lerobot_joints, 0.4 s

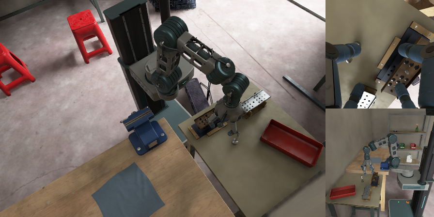R joints 16 -32 3 115 0 62 -143, 527 44 999, 1 0 -100, -93 36 -1, 93, tips 0 -56 157, 56 0 158, 0 56 158, -56 0 157. Torso joints 590. Base. Camera 777 -376 1874, -47 24 -85, 58 81 -10
{"j1.pos": 15.8, "j2.pos": -32.2, "j3.pos": 2.7, "j4.pos": 115.1, "j5.pos": 0.4, "j6.pos": 61.9, "j7.pos": -142.7, "grip.pos": 58, "thumb_x.pos": 0.0, "thumb_y.pos": -56.3, "thumb_z.pos": 157.5, "index_x.pos": 56.1, "index_y.pos": 0.0, "index_z.pos": 157.5, "middle_x.pos": 0.0, "middle_y.pos": 55.9, "middle_z.pos": 157.6, "ring_x.pos": -56.1, "ring_y.pos": 0.0, "ring_z.pos": 157.3, "t1.pos": 589.8, "forward.pos": 0.0, "left.pos": 0.0, "turn_left.pos": 0.0}

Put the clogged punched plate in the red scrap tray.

{"j1.pos": 13.5, "j2.pos": -28.9, "j3.pos": -13.8, "j4.pos": 133.1, "j5.pos": 0.2, "j6.pos": 60.8, "j7.pos": -117.4, "grip.pos": 58, "thumb_x.pos": 0.0, "thumb_y.pos": -56.0, "thumb_z.pos": 157.4, "index_x.pos": 56.2, "index_y.pos": 0.0, "index_z.pos": 157.5, "middle_x.pos": 0.0, "middle_y.pos": 55.9, "middle_z.pos": 157.6, "ring_x.pos": -56.1, "ring_y.pos": 0.0, "ring_z.pos": 157.3, "t1.pos": 589.3, "forward.pos": 0.0, "left.pos": 0.0, "turn_left.pos": 0.0}
